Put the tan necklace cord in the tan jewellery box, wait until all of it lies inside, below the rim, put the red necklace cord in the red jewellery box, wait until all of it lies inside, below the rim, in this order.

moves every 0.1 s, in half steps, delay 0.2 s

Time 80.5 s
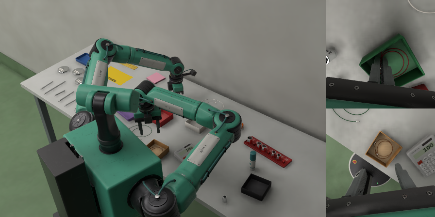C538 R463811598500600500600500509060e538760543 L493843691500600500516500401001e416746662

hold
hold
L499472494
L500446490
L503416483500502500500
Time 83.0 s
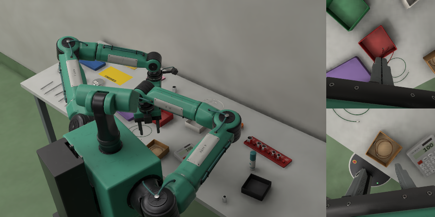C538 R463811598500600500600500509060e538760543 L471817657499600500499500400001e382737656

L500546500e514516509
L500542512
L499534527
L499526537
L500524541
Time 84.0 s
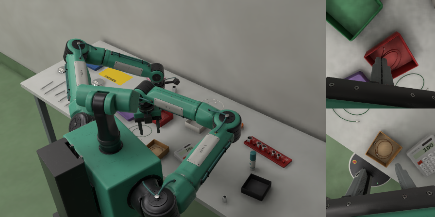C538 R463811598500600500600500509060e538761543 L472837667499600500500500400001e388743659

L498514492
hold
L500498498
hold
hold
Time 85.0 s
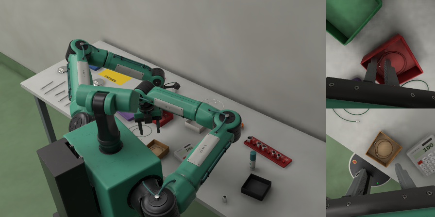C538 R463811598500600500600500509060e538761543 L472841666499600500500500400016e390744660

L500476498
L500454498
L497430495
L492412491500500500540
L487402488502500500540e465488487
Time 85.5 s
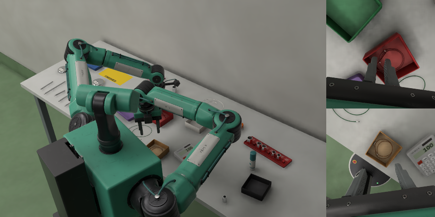C538 R463811598500600500600500509060e538761543 L472833666499600500500500400016e387741659

L487402484500500500534e467492488
L487420486
L492440489500500502500
L495466493
hold
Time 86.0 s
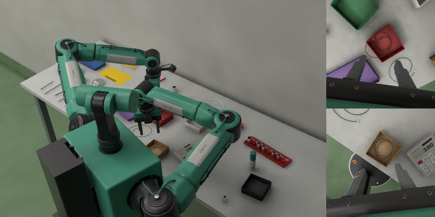C538 R463811598500600500600500509060e538761543 L469812664500600500500500400060e378739656

hold
hold
hold
hold
hold
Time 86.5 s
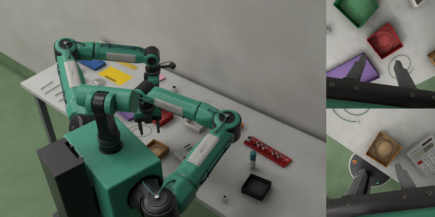C538 R463811598500600500600500509060e538761543 L468810664499600500500500400060e378738655

hold
hold
hold
hold
hold
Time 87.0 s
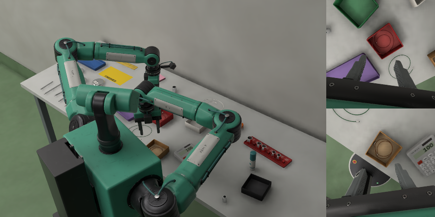C538 R463811598500600500600500509060e538760543 L468811664499600500500500400060e378738655

hold
hold
hold
hold
hold
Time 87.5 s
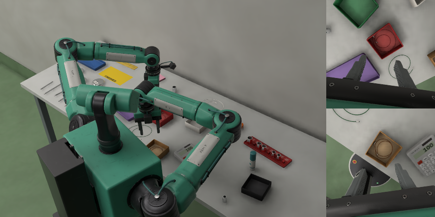C538 R463811598500600500600500509060e538760543 L469811664499600500500500400060e378738655

hold
hold
hold
hold
hold
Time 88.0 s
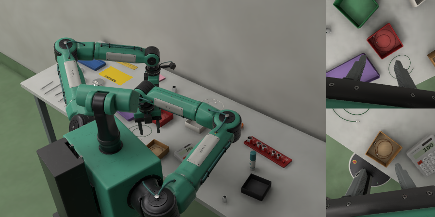C538 R463811598500600500600500509060e538760543 L469811664499600500500500400060e378738655

hold
hold
hold
hold
hold
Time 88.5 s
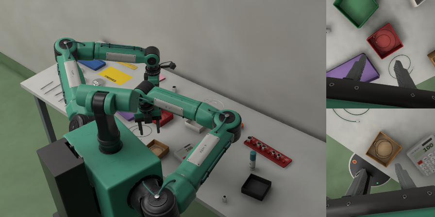C538 R463811598500600500600500509060e538760543 L469811664499600500500500400060e378738655

hold
hold
hold
hold
hold
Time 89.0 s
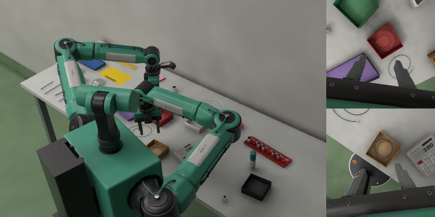C538 R463811598500600500600500509060e538760543 L469811664499600500500500400060e378738655

hold
hold
hold
hold
hold
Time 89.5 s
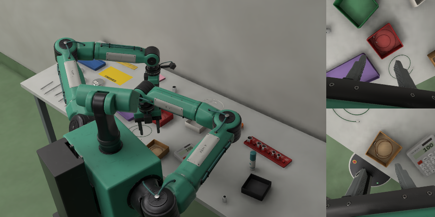C538 R463811598500600500600500509060e538760543 L469811664499600500500500400060e378738655

done
